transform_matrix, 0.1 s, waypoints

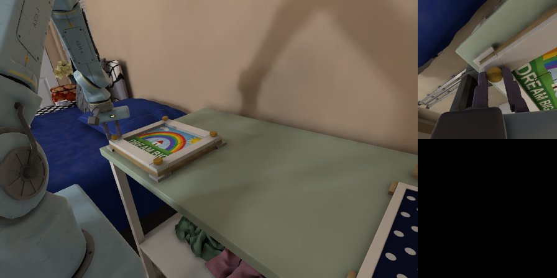R 349 387 53, 0 0 -100, 90 -43 0, 23. Base. Camera 106 -381 341, 60 67 -42, 71 -70 -10
matrix: 0.434 0.901 0.003 0.349 0.901 -0.434 -0.002 0.387 0.000 0.004 -1.000 0.053; gripper: 0.023
base: 0.000 0.000 0.000

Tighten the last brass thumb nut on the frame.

matrix: 0.576 0.817 0.003 0.349 0.817 -0.576 -0.002 0.388 0.000 0.004 -1.000 0.053; gripper: 0.000
